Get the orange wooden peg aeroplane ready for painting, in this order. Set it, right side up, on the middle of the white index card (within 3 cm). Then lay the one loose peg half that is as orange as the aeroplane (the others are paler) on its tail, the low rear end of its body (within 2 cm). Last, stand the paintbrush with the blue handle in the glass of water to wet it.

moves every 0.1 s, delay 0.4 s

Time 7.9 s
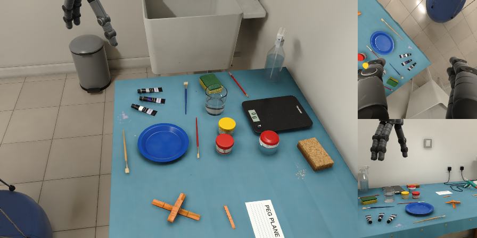C545 R434617464500600501421500561153t500408677i515590678m485590678e424513355

R498499500
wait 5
R499498500
hold
hold
R499499498t500501500i500499500m500499500
R502502493t500509500i500491500m500491500
R506507486500499500500t500512500i500488500m500488500
R511511478500498500500t500511500i500489500m500489500
R514514472500498500500t500509499i500490499m500490499
R516515469500498500500t500507500i500489500m500489500e498508475
R517516469500498499500t500506500i500489500m500489500e494505476
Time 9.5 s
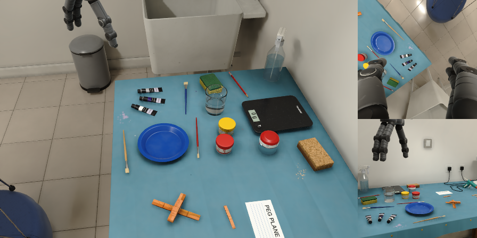C545 R435618462500600501421500561149t500413677i515585679m485585679e424513354

R516515469500498499500t500506500i500489500m500489500e498510475
R516517469499498499500t500507500i500489500m500489500e498510477
R517517468499498499500t500507500i500489500m500489500e493503479
R517516468499497500500t500508500i500489500m500489500e495507478
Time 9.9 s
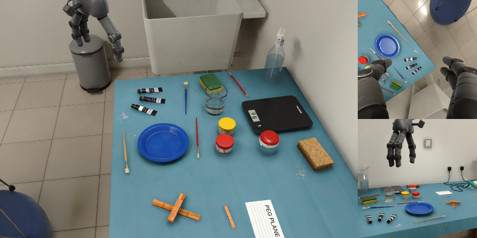C545 R442625451499600501419499559123t500425677i515571678m485571678e425518344

R517515468t500508500i500488500m500488500e501515475
R517517468500498499500t500509500i500488497m500488497e501517476
R517516468500498499500t500509500i500488492m500488492e493504482
R516516469499498499500t500509500i500488486m500488486e491500485
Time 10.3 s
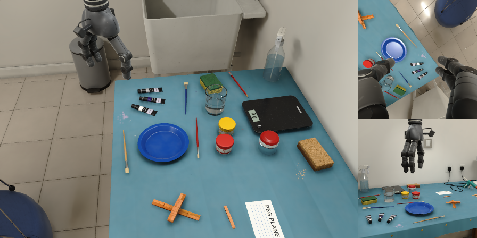C545 R450632438500600501417499556102t500433677i515558678m485558678e423521334

R516515469499498499500t500509500i500488485m500488485e495506484
R517516468499497499500t500510495i500490489m500490489e499515480
R518516468t500512490i500490495m500490495e500516480
R517517468500498500500t500512485i500491498m500491498e500516481
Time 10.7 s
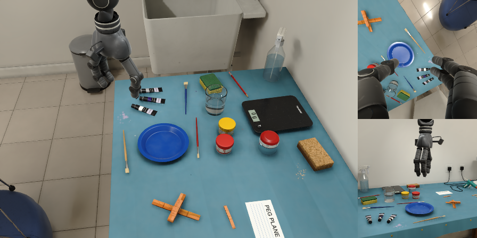C545 R458640424499600501415499553077t500443677i515542673m485542673e422525324

R516516469500498500500t500512486i500494500m500494500
R516516469499498499500t500510491i500496500m500496500
R517516468499498499500t500508496
R517516468499497499500t500506499
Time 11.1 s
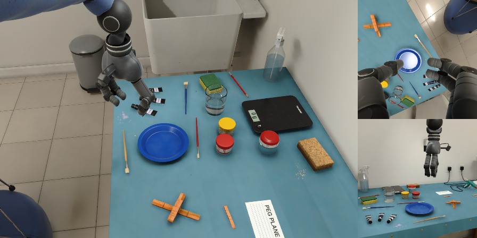C545 R466647411500600501414499551050t500457671i515529660m485529660e420529316

R517516468t500505500
R517516468499498499500t500499500
R516516469499498499500t500503500
R517516469500498499500
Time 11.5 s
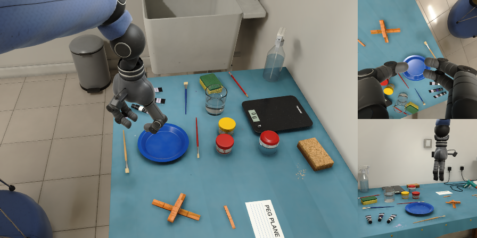C545 R473655398499600501412499547032t500469659i515524660m485524660e419534309

R517516469500498499500
R517516468499497500500
R517516468499497500500
R517516468
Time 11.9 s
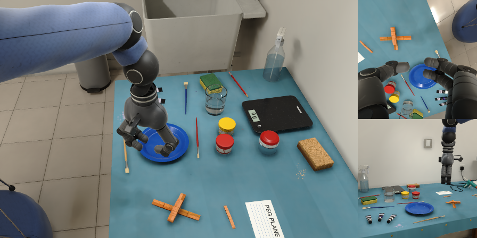C545 R481663385500600500410500545030t500472659i515524660m485524660e417538304

R516515469500498499500
R515514471
R513512475499498499500
R510509481
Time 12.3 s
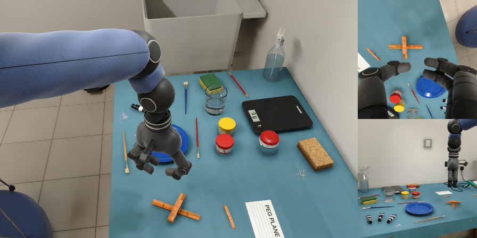C545 R488669373499600500409499541027t500474659i515524660m485524660e416541301

R505504490
R501500496
R499498499500500499500
hold
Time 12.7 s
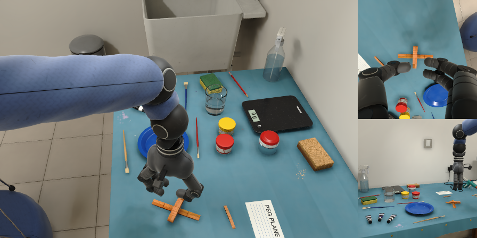C545 R496677360499600500408499539027t500474659i515524660m485524660e416543299

R499500501
R499509504
R500520508
R501532510
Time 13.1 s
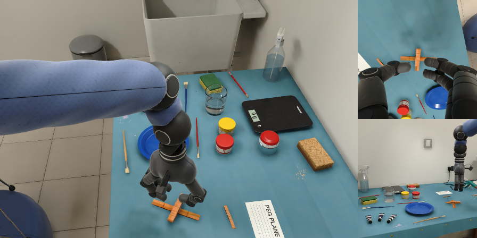C545 R497678358500600500408500538027t500474659i515524660m485524660e416543298

R502537511
R501536509
R500531506
R499523503
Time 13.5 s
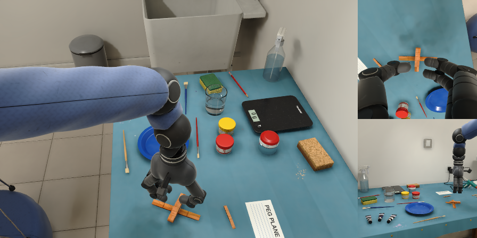C545 R497684360500600500408500538027t500474659i515524660m485524660e419546299

R498516501
R498507500
hold
hold
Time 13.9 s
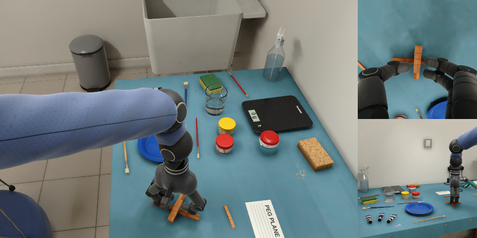C545 R498699364500600500408500538027t500474659i515524660m485524660e426557300

R499499500
hold
hold
Rt500504500i500495500m500495500
hold
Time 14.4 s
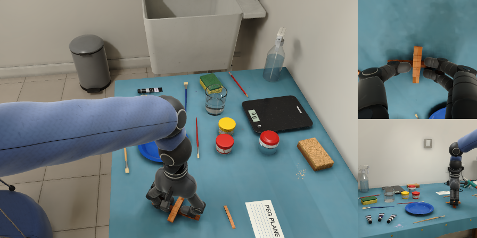C545 R498702364500600500408500538027t500475659i515524660m485524660e428559300

Rt500504500i500495500m500495500
Rt500503500i500495500m500495500
Rt500503500i500495500m500495500
Rt500503500i500495500m500495500
Rt500499500i500499500m500499500
Rt500500499i500499499m500499499
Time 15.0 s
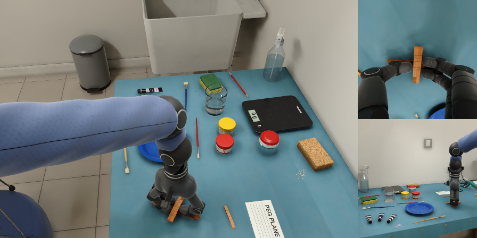C545 R498702364500600500408500538019t500478659i515519660m485520660e428560300

R499495500t500501499
R499488500t500503499i500498499m500497499
R500479500
R502471500500498500500e495486503
R510468498500494500500e497485507
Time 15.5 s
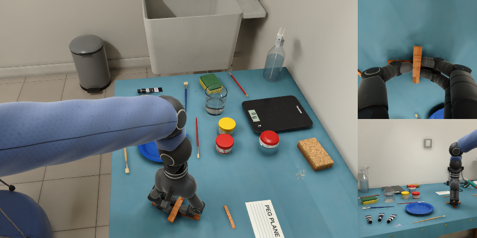C545 R498702364500600500408500538014t500479659i515516661m485516661e428560300

R522468497500489500500
R534474494500483500500
R544484494500479500500
R547493493500477500500e524512521
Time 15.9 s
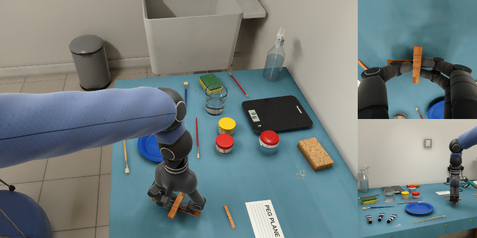C545 R499695364500600500407500538014t500480658i515516660m485515660e426555300

R545498493500478500500e524516520
R542498493500479499500
R538497494500481498500
R536497495500482498500
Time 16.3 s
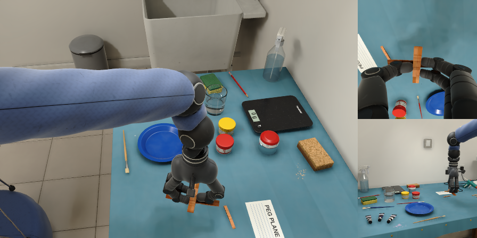C545 R510685362500600500402500520014t500480658i515516660m485515660e428551307

R535497494500482499500
R535498494500482499500
R534498495500483499500
R533499495500484499500
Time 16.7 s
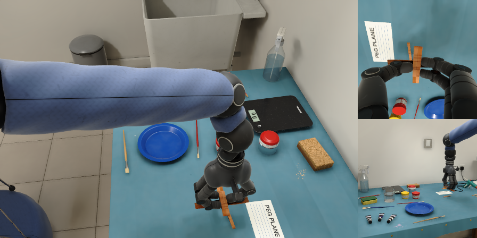C545 R529685360499600500401499489014t500480658i515516660m485515660e437554316

R532501495500484499500
R531503495500484498500
R524508496500487498500
R515513497500492499500
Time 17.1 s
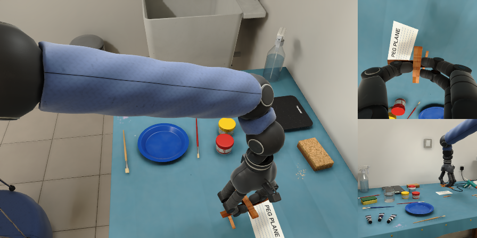C545 R546685357499600500408499461014t500480658i515516660m485515660e444555329

R506511498
R501504499500499499500
hold
hold
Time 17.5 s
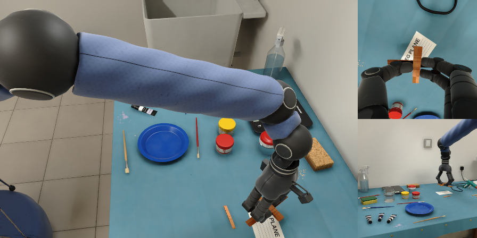C545 R558687355500600500418500443014t500480658i515516660m485515660e451559342

hold
hold
R498498500
R497496500
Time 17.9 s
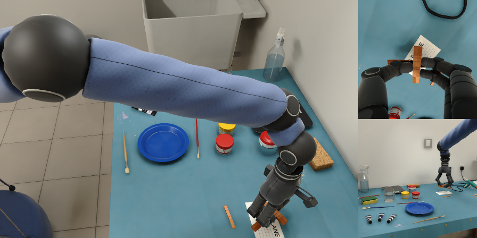C545 R561691355500600500421500439014t500480658i515516660m485515660e453561344

hold
hold
hold
R498500500
R496507499
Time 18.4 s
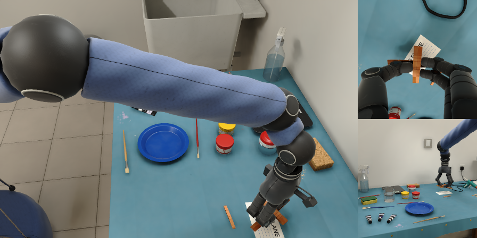C545 R561691355500600500421500439014t500480658i515516660m485515660e452561344

R495515498
R495520498
R496520498
R497516499
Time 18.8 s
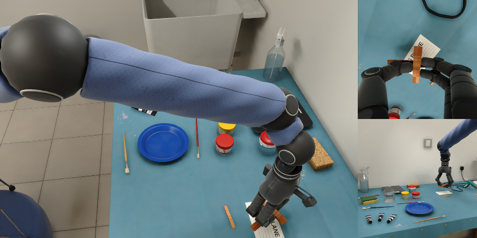C545 R560691355500600500421500439014t500480658i515516660m485515660e452561343

R498511499
R498504500
R498500500
hold
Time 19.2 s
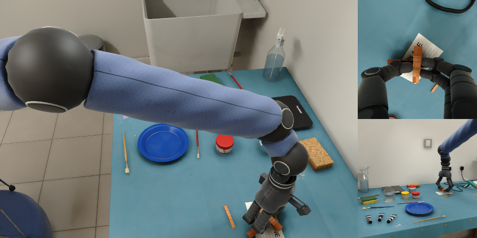C545 R559700354500600500421500439014t500480658i515516660m485515660e454565342

hold
Rm500498499
Rt500501500i500499500m500499500
Rt500499500i500501500m500501500
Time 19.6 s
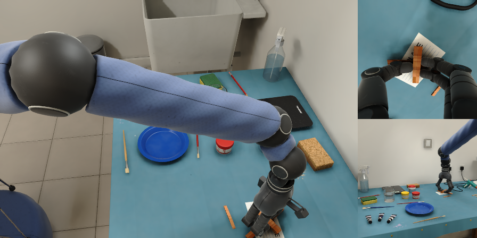C545 R559702354500600500421500439014t500480658i515516660m485515660e454567342

Rt500497500i500502500m500502500
Rt500496500i500504500m500504500
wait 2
Ri500502500
Rt500499500
hold
Rt500499501
Rt500499501
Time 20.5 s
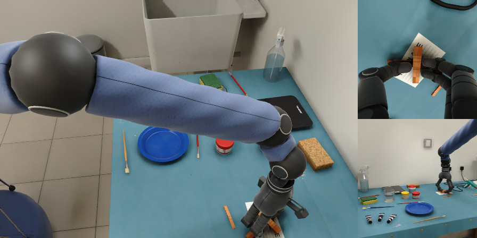C545 R559702354500600500421500439021t500476658i515519660m485519661e454567342

hold
R498497500
R498490500
R498482500
R496473501500501500500t500502500m500502500
R491468503500503500500
R482468507500508500500e491481496
R473473509500512500500m500500499e488476495
R467482510500514500500e488481490
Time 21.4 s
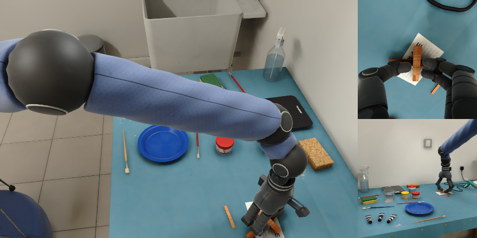C545 R559699354500600500421500439022t500475659i515520660m485520661e453565342

R466491511500515501500
R468498510500515501500
R472500509500513501500
R477499508500510500500
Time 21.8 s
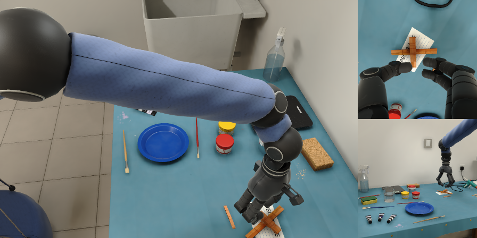C545 R553688356501600500415501447021t500477659i515520660m485521661e448554338

R481499506500508500500
R488499504500505501500
hold
R498498501
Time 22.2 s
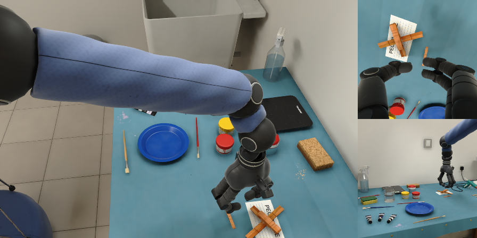C545 R540686361500600500406500466021t500477659i515520660m485521660e442550329

hold
hold
R499498499
hold
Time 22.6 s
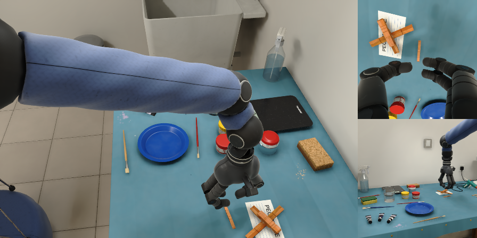C545 R535686363500600500404500474021t500477659i515520660m485521660e440550326

R499498499
hold
hold
R498507500
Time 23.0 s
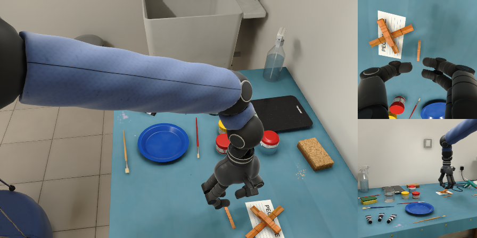C545 R535686362500600500404500474021t500477659i515520660m485521660e440550326

R497516500
R496524499
R496526499
R496524500
R497521500500499499500
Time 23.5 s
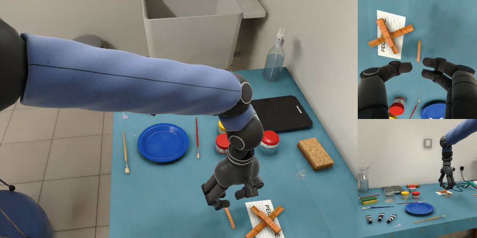C545 R535689362500600500404500473021t500477659i515520660m485521660e440551326

R498515500
R499511500
R499504500
R498500500
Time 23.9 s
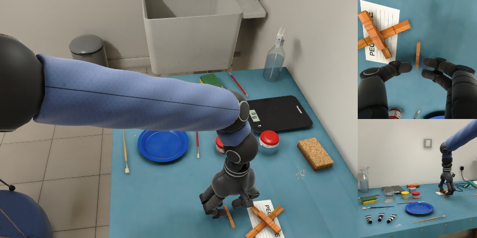C545 R534700362500600500404500473021t500477659i515520660m485521660e443557325

R498500500
Rm500501501
Rt500504501i500496501m500497501
Rm500496501
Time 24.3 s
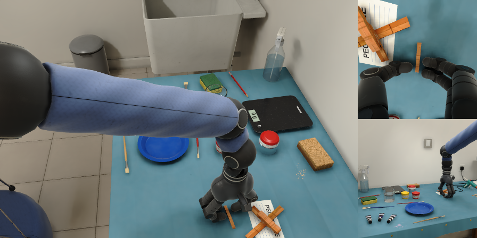C545 R534704362500600500404500473021t500478658i515520660m485520659e444560324

Rt500504500i500495500
Rt500504500i500495500m500495500
Ri500495500m500495500
Rt500503500i500495500
Rt500503500i500495500m500496500
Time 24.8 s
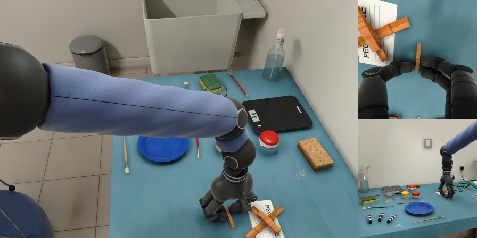C545 R534704362500600500404500473015t500481659i515517660m485518660e444560324

Rt500503500i500495500m500496500
Rt500503501i500496501m500496501
Rt500499500i500501500m500501500
Rt500501499i500499499m500499499
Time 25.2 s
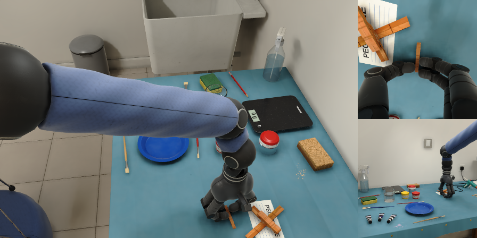C545 R534704362500600500404500473006t500484658i515512660m485513659e444560324

hold
R498499500t500503499i500498499
R498494500m500498500
R499488500
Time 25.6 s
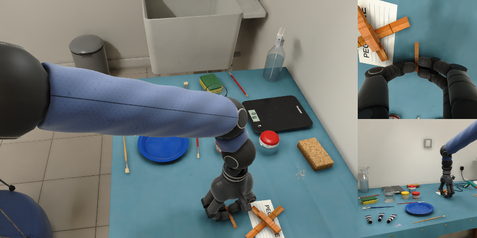C545 R534704362500600500404500473003t500485658i515510660m485511660e444560324

R499479500500501500500
R500473500500503499500
R503469501500509498500
R508468502500515497500
R512473503500521495500
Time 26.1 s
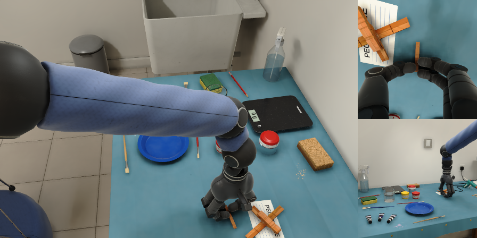C545 R534702362500600500404500473002t500486658i515510660m485510659e444559324

R515481503500525494500i500499500m500498499
R516489503500527494500i500499500
R517493504499529493500
R517496504498529493500
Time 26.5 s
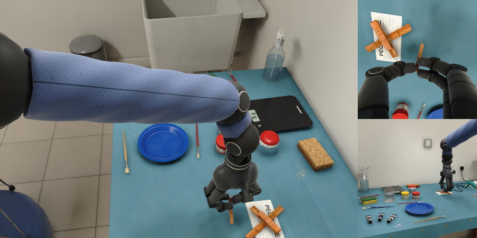C545 R536690363503600500401503485000t500487658i515509659m485511660e441554323

R517498504498529493500
R517500504497528494500
R516501504496527494500
R515502505496525495500
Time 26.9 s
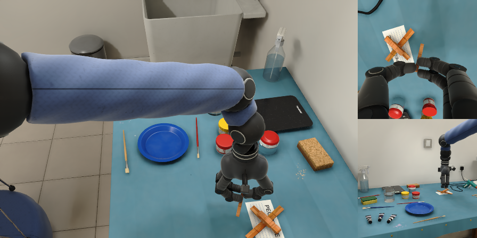C545 R544685364511599497403511523000t500487658i515508659m485511660e441557321

R512504504497521496500
R508508502498515497500t500501500m500497499
R505511500498510498500
R501508500499505499500
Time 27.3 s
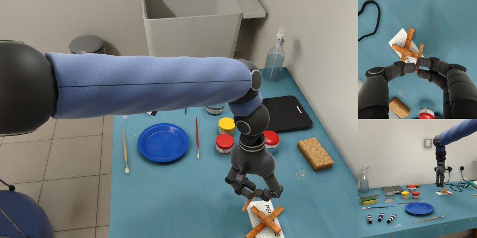C545 R550686365516598489419519556000t500487658i515507659m485511660e446561328

Rt500502499i500499500
R498497500500500499500
hold
R499498500
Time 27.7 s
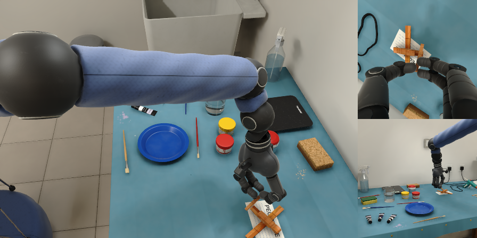C545 R556690366516597480439525575000t500486658i515507659m485510660e451564337

hold
R499499499500499503500
R499500499499497506500
R500502500498496508500
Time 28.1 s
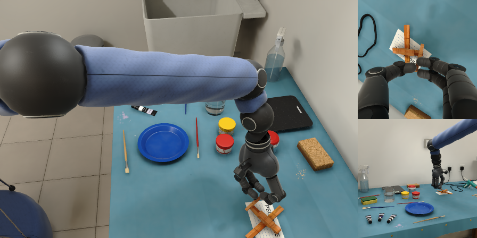C545 R556690366516597479441526576000t500486658i515507659m485510660e451564338

R501503500498496510500
R501504499498495512500e517508553
R502505499497495513500e517510563
R501504500496495512500e518517565
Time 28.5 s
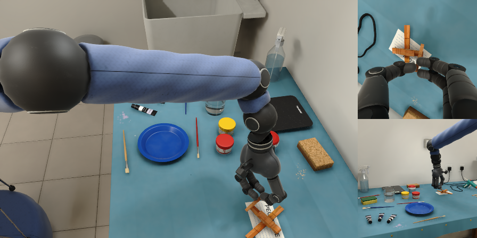C545 R556691366512597479438524575000t500487658i515507659m485510660e453564341

R501504500496496512500e516525563
R500504499497496511500e514529558
R500503499497497509500e512531552
R499502500497497507500
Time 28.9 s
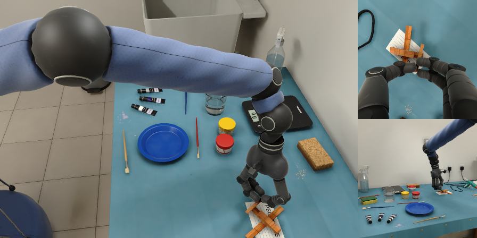C545 R557694366498597476430516570000t500487658i515507659m485510660e458565360

R499500500497498505500
R499499500498499503500
hold
hold
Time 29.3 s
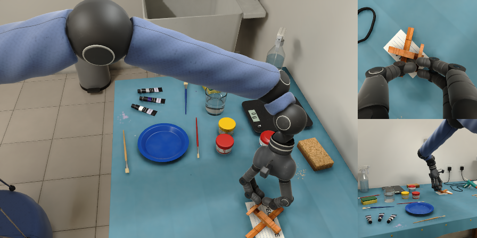C545 R557696365483594471424507565000t500487658i515507659m485510660e463572382

hold
hold
hold
R498498499
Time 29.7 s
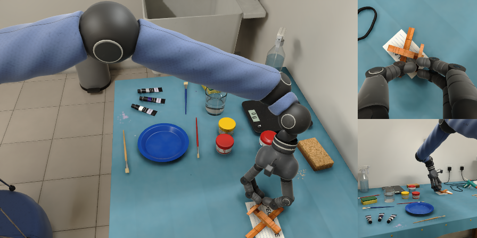C545 R558697366479592468423505563000t500487658i515507659m485510660e464577390

R497498499
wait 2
R498501500
R498504500
R497505499
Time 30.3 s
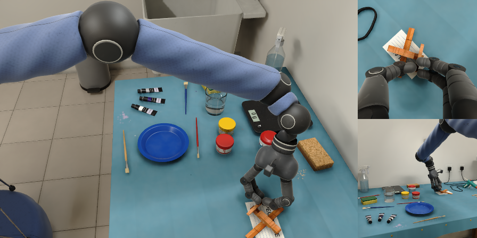C545 R557697366479592468423505563000t500487658i515507659m485510660e464577390

R497503500
R498501500
hold
hold
